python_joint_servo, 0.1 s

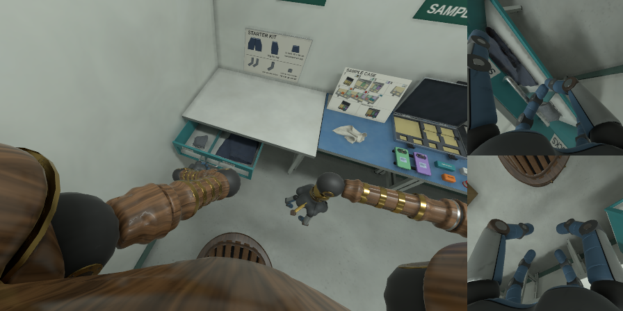R joints 73 74 -132 136 48 -76 77, 367 -266 954, -1 0 -100, 100 -4 -1, 70, tips 0 -45 179, 45 0 179, 0 44 179, -45 0 178. L joints -38 46 131 78 1 -71 -103, 611 287 696, 59 -31 -75, -78 1 -62, 0, tips 0 12 179, 132 0 169, 2 -2 173, -131 0 169. Torso joints 536. Base. Head 10 58. Camera 101 10 1766, 52 9 -85, 18 -98 0
right.servo_j([1.268, 1.299, -2.298, 2.378, 0.841, -1.321, 1.350])
right.gripper.move(0.070)
right.move_thumb(0.000, -0.045, 0.179)
right.move_index(0.045, 0.000, 0.179)
right.move_middle(0.000, 0.044, 0.179)
right.move_ring(-0.045, 0.000, 0.178)
left.servo_j([-0.656, 0.795, 2.290, 1.366, 0.021, -1.235, -1.806])
left.gripper.move(0.000)
left.move_thumb(0.000, 0.012, 0.179)
left.move_index(0.132, 0.000, 0.169)
left.move_middle(0.002, -0.002, 0.173)
left.move_ring(-0.131, 0.000, 0.169)
torso.move(0.536)
base.move(0.000, 0.000, 0.000)
head.move(0.176, 1.014)

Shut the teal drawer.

right.servo_j([1.267, 1.300, -2.296, 2.377, 0.844, -1.321, 1.350])
left.servo_j([-0.617, 0.820, 2.246, 1.301, -0.032, -1.174, -1.773])
left.move_thumb(0.000, 0.008, 0.177)
left.move_middle(0.000, -0.011, 0.177)
head.move(0.173, 1.014)
